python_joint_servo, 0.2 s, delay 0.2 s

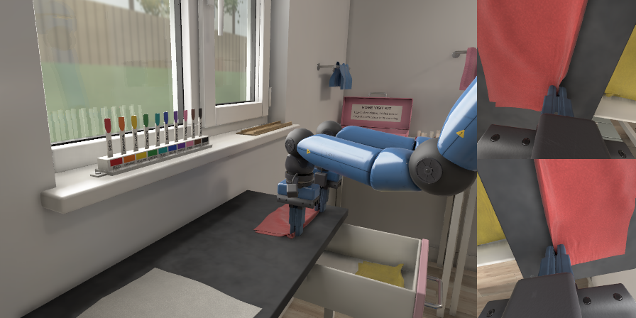R joints -6 11 88 0 -97 -84, 517 -172 796, 6 0 -100, 100 0 6, 5. L joints -25 22 72 0 -95 -66, 524 11 794, 0 0 -100, -100 1 0, 3. Torso joints 686. Base. Camera 260 771 1163, 49 -84 -23, -87 -50 0
right.servo_j([-0.102, 0.200, 1.539, -0.006, -1.684, -1.469])
right.gripper.move(0.005)
left.servo_j([-0.433, 0.387, 1.263, -0.003, -1.652, -1.145])
left.gripper.move(0.003)
torso.move(0.686)
base.move(0.000, 0.000, 0.000)

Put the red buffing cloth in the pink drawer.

right.servo_j([-0.102, 0.221, 1.507, -0.005, -1.672, -1.470])
right.gripper.move(0.006)
left.servo_j([-0.425, 0.409, 1.222, -0.004, -1.633, -1.153])
left.gripper.move(0.006)
base.move(0.000, 0.000, 0.001)
